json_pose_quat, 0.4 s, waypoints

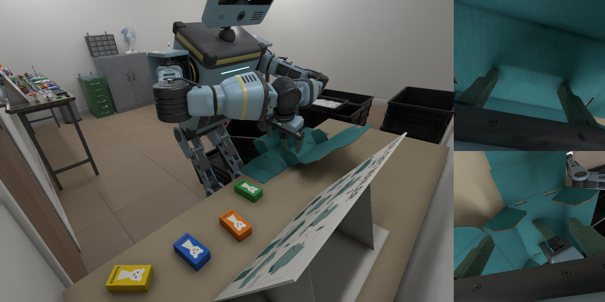R 494 -103 104, -17 33 -93, -98 0 18, 110. L 464 14 16, 18 0 -98, -1 100 0, 88. Base. Camera 869 -717 478, -64 58 -50, 69 72 -5
{"right": {"position": [0.494, -0.103, 0.104], "rotation": [0.056, -0.685, 0.703, 0.182], "gripper": 0.110}, "left": {"position": [0.464, 0.014, 0.016], "rotation": [0.089, -0.004, 0.996, 0.000], "gripper": 0.088}, "base": [0.000, 0.000, 0.000]}

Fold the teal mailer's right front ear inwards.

{"right": {"position": [0.484, -0.103, 0.087], "rotation": [0.054, -0.684, 0.704, 0.185]}, "left": {"position": [0.463, 0.014, 0.008], "rotation": [0.085, -0.005, 0.996, -0.005]}}
